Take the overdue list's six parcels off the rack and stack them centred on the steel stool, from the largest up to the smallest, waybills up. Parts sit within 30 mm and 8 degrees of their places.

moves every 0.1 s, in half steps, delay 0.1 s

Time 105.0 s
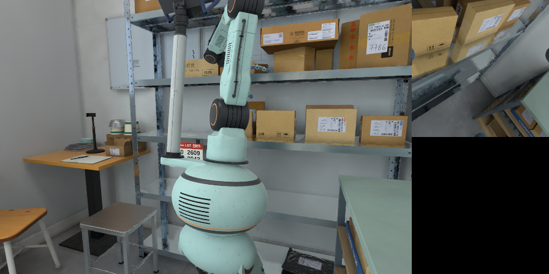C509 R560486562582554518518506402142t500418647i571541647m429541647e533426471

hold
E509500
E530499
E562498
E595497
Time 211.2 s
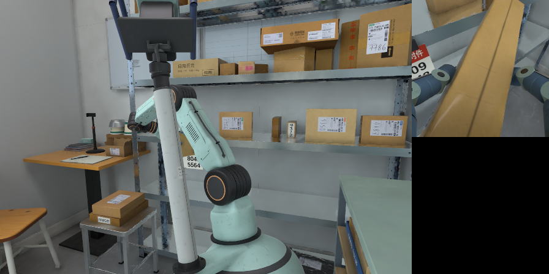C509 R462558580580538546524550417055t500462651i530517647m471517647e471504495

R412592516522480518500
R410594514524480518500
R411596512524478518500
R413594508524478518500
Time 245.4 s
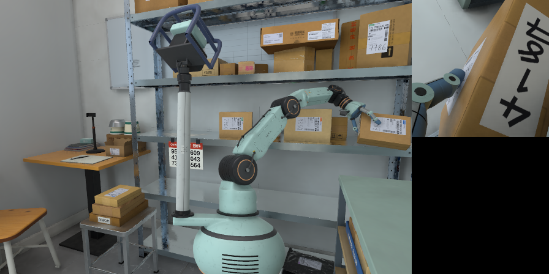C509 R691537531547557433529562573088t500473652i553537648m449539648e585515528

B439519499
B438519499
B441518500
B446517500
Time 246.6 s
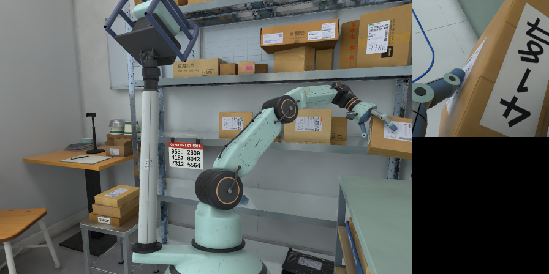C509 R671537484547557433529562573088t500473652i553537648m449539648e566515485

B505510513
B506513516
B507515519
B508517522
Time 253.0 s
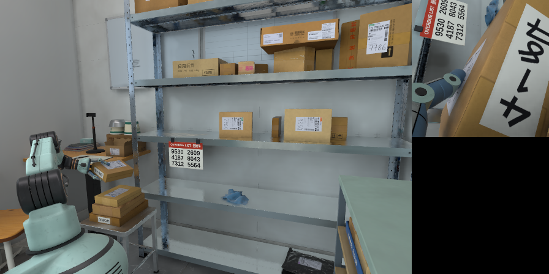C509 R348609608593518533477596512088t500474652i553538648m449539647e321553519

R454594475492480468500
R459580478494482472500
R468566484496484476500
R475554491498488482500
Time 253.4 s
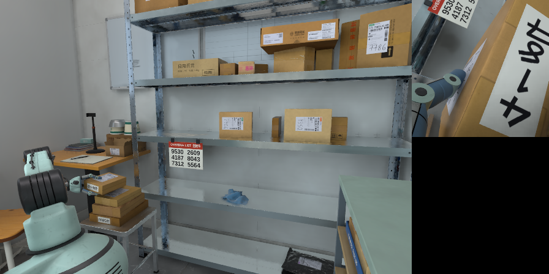C509 R339626604589501545496600505088t500474652i553538648m449539647e315569517

R484546495499492487500
R489538498
R497530498
R500516500501500498500
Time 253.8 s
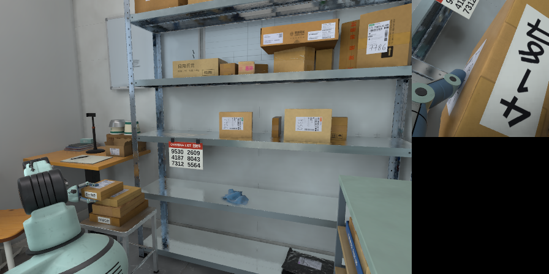C509 R336634604587497548502600504088t500473652i553537648m449539647e314579517

hold
hold
hold
Rt500487499i504502501m496502501
Ri510506498m489506498
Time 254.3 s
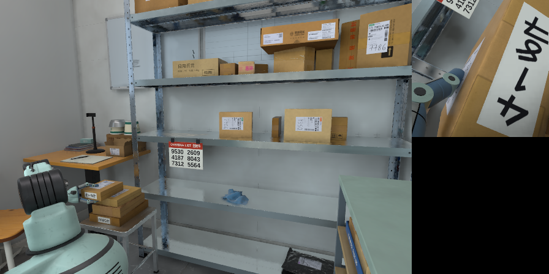C509 R336635604587496548502600504088t500471652i553536648m449538648e314580517

Rt500490498i514508496m485509496
R501502498t500488498i513507496m486507496
Rt500488497i510503497m490501498
Rt500488497i508501499m492498500
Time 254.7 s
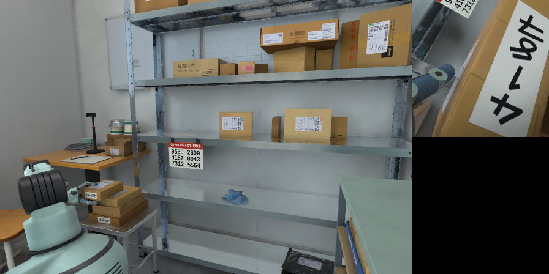C509 R336636603587496548502600504122t500455650i568543645m433546644e314580517

Rt500493497i507500498m493498499
Rt500498498i506501498m494500499
Ri506502498m494501498
Rt500503499m494502498
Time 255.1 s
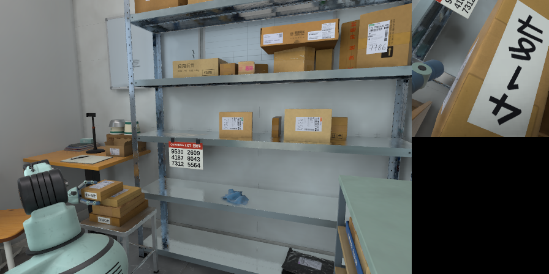C509 R336636603587496548502600504134t500449647i576544643m426544644e314580517

Rt500504499i504502498m495502498
Rt500504499i502501499m496502499
R498500499t500503499m498501499
R489500495t500502499
R481500490499500502500
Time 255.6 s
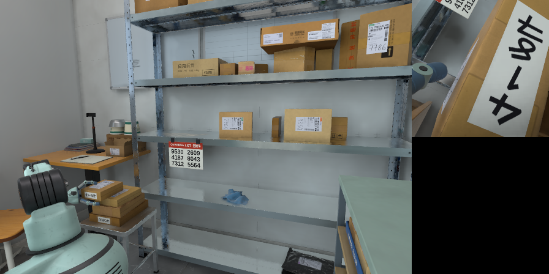C509 R336636603587496548502600504138t500453645i580546641m420546642e314581516

R475498486498502503500
R475496486497504505500t500501500
R481492492493506510500
R488486500493510514500
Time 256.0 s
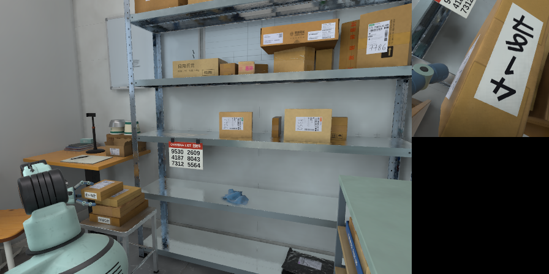C509 R331635601588500547499600502137t500455645i580546641m420546641e312579515

R494478506489514521500
R499476509485516526500
R504474512485516526500
R511478512487516523500
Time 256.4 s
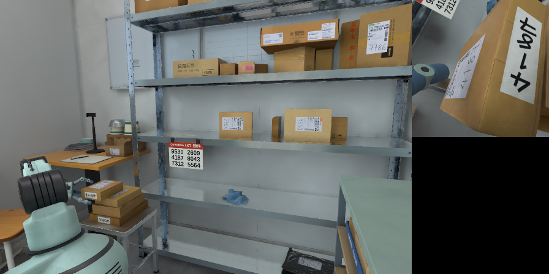C509 R330631602591518536482598495137t500455645i580546641m420546641e313574516

R520484513492512516500
R527488513495506508500
R531486515498502503500
R534482517
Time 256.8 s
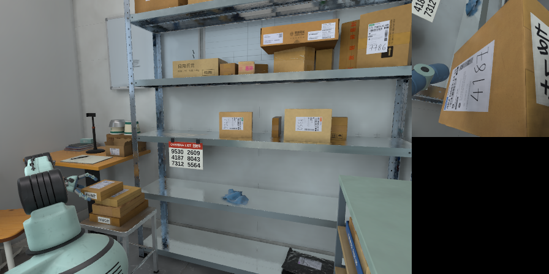C509 R335628604591529528472596491137t500455645i580546641m420546641e317571519

R537482520
R542482520i497497502
R545482522500498500500i495496504m501499501
R543482521i494495505m502498502
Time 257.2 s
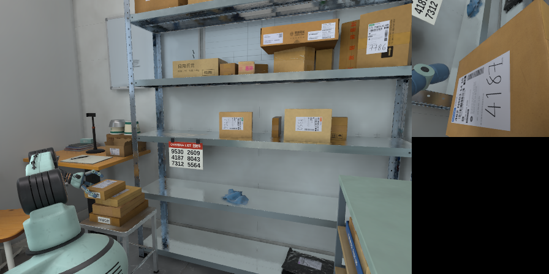C509 R343624608591530528471595491139t500455645i582547640m419547640e321565521

R542484523i493494506m503497503
R541488522i493495505m505496504
R536490519i494496503m506495504
R527492513i499501499
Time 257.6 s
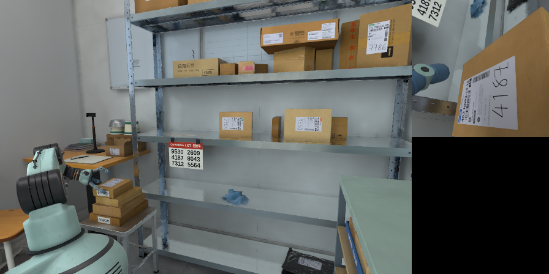C509 R352621612591530529471595491135t500455645i578543644m420546642e325562523

R516496508
hold
Ri504503498m498503498
R500500500t500499500m496505496
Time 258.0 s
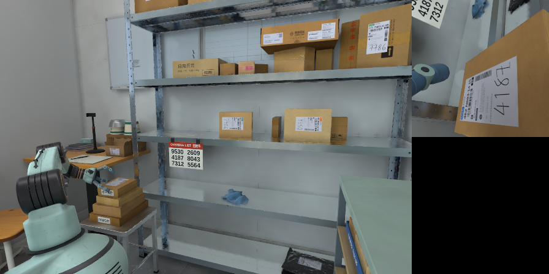C509 R355621614591530529471595491133t500455645i578545643m422544643e326562524

Ri502501499m494506495
R498500499t500483502i485491505m513492505
R488500497t500478502i485491507m515490508
R475498491t500490503i478487509m524485511
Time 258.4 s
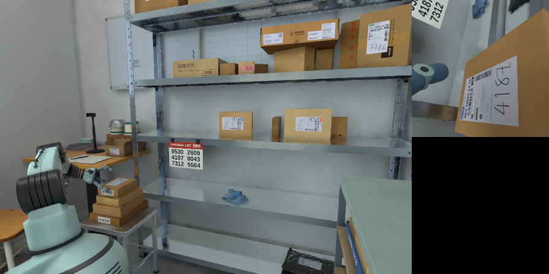C509 R355621614591530529471595491136t500447646i575543644m424545643e326562523

R464494489503500499500t500499500i489494505m511493505
R461492486504502501500
R464486486508506503500
R470480487511508505500t500497501i498499501m501499501
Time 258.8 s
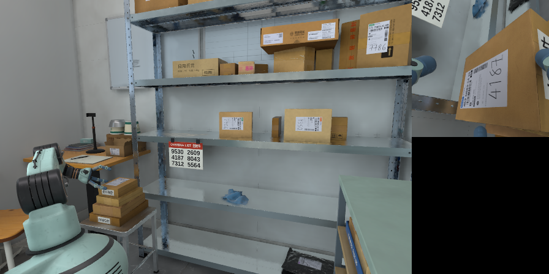C509 R347619611591530529471596494119t500441647i562536650m438536650e323563522

R479474491513508506500t500498501i497499501m503499501
R487466494516510508500t500490499i499499497m497502497
R493452496522514514500t500497499i501501499m500501499
R501440498526518519500t500511500i486492502m515491502
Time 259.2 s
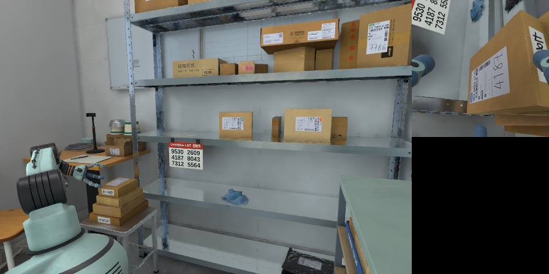C509 R343613609591531526466594507120t500435647i560534649m439536649e322560521

R507424500531520522500t500496500i501501498m499500498
R512416503535522527500i503502497m497501497
R517408504540524531500t500489499i507504496m493504496
R518404502541524532500
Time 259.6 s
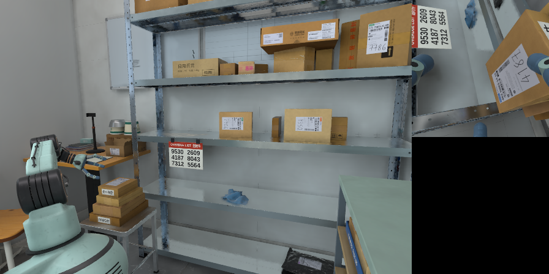C509 R345597610588542521453581535121t500432647i559534648m440534648e325547520

R520402499541524532500m500500499
R520400499543522533500
R521402497542522530500
R520400494542522530500
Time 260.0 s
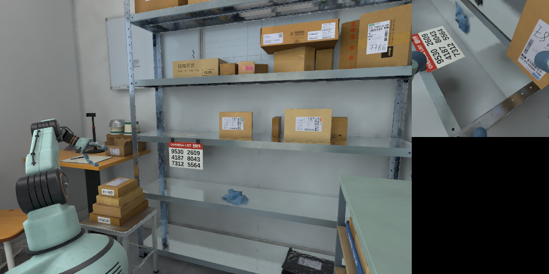C509 R348576610581555522446552566124t500430647i561535647m439535646e331530515

R519402493542522530500
R522400493544522531500
R519408493541520529500
R518420495537518524500
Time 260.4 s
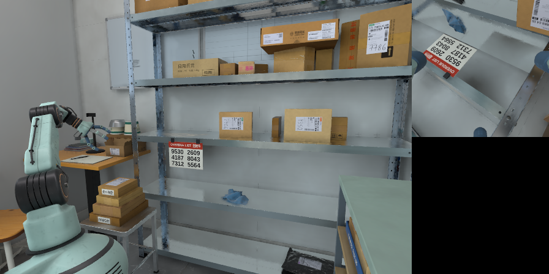C509 R353555608572563529452516586124t500430647i561535647m439535646e336515507

R511444498528514519500
R508466498518510512500
R503484499
hold
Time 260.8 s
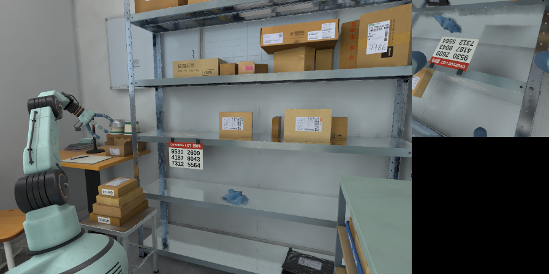C509 R355544608567565534460493591124t500430647i561535647m439535646e338510503

hold
R500502500500500500500
hold
hold
B498498499
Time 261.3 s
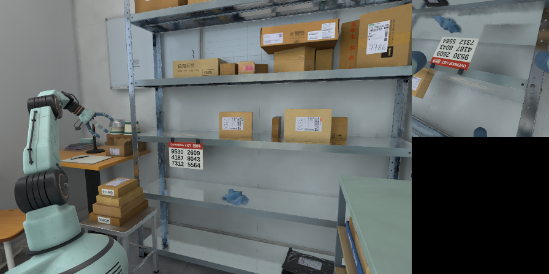C509 R355544608567565534460493591124t500430647i561535647m439535646e338510503

B495495497
B491492494
B488489492
B485486490
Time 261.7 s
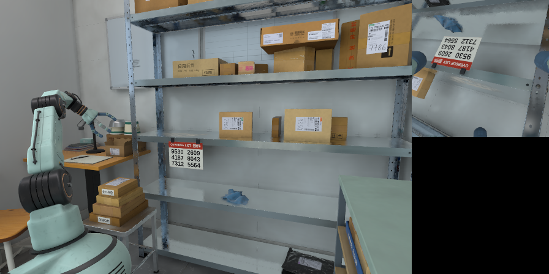C509 R362544609568565533461493592124t500430647i561535647m439535646e344510505

B481482487
B478480485
B475477484
B472475482
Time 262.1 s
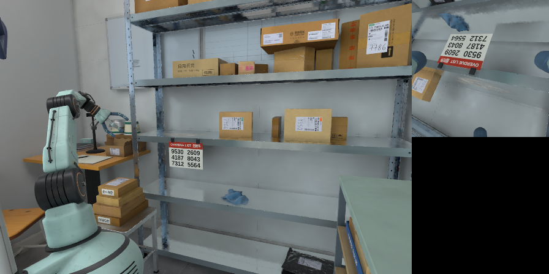C509 R381544612569565530465493594124t500430647i561535647m439535646e359510509

B469472480
B467470478
R502500501 B465468477
B463467475
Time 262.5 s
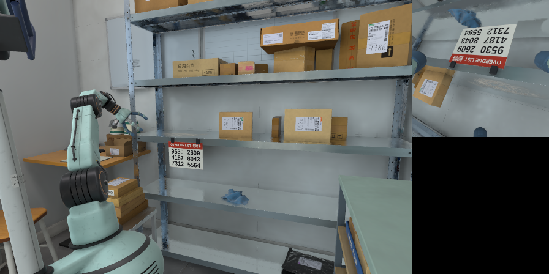C509 R410544616571565526471493596124t500430647i561535647m439535646e381510514

B461466474
B460464473
B459463473
B458462473
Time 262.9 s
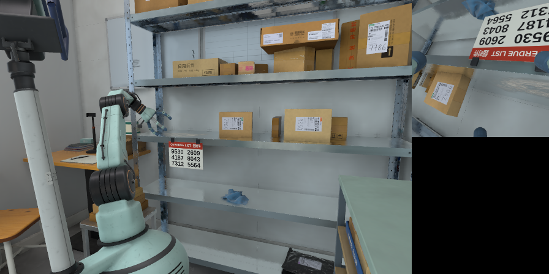C509 R446544618573565520479493598124t500430647i561535647m439535646e410510519

B457461472
B457462472
B457462472
B458462472
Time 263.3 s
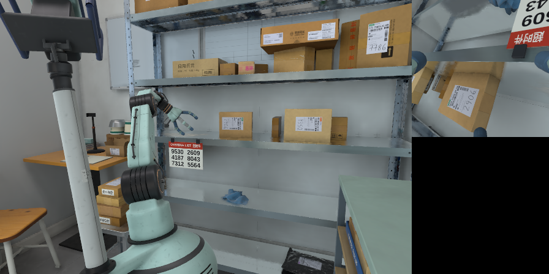C509 R485544616574565514487493599124t500430647i561535647m439535646e440510520

B459462472
B460464473
B460465474
B462467476
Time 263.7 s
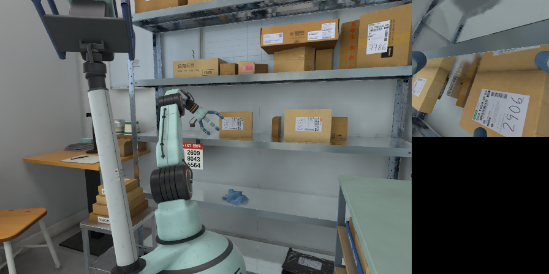C509 R522544611575565508496493600124t500430647i561535647m439535646e469510520

B465468477
B467469478
B469472479
B471474481
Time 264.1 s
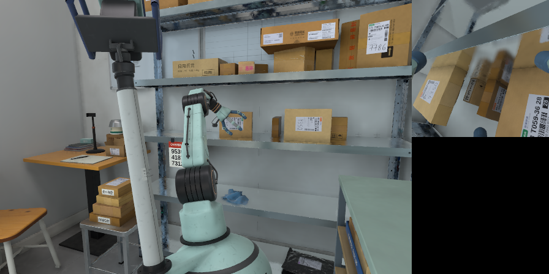C509 R552544606576565503502493600124t500430647i561535647m439535646e493510518

B474477483
B478479485
B481482487
B484485489
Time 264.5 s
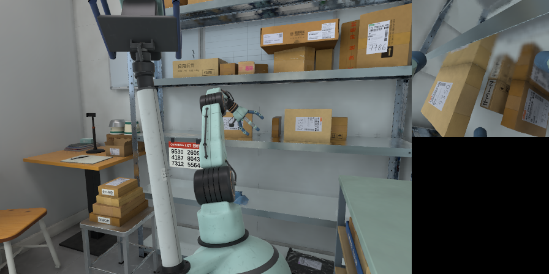C509 R573544600576565499507493600124t500430647i561535647m439535646e510510515

B487488491
B490491494
B494495497
hold
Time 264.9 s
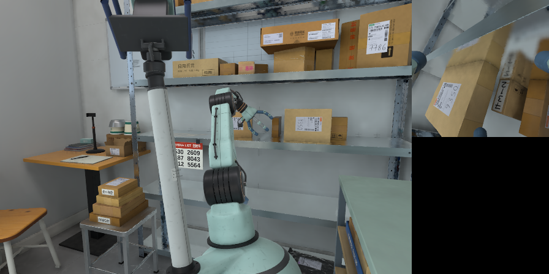C509 R582544597576565498509493599124t500430647i561535647m439535646e517510514

hold
hold
hold
hold
R500494500506502500500
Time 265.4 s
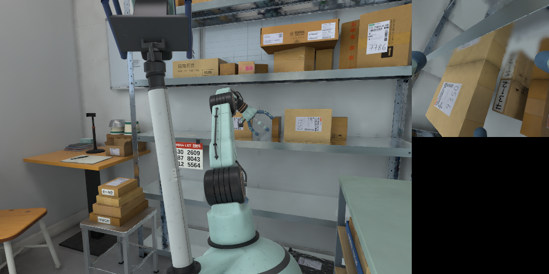C509 R581544598576565498509493599124t500430647i561535647m439535646e517510514

R500484498514506503500
R504472496526512504500
R508462497536516505500
R512454495540518507500
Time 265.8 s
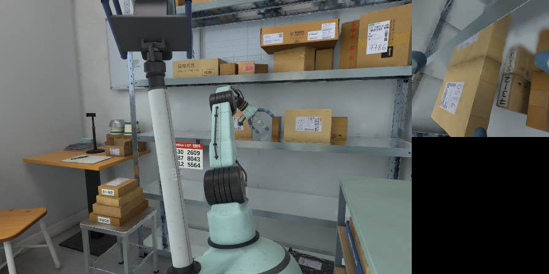C509 R582540597575566502515480597124t500430647i561535647m439535646e517507511

R518456495542518507500
R526460498542518505500
R528464500540518505500
R530470504538516505500
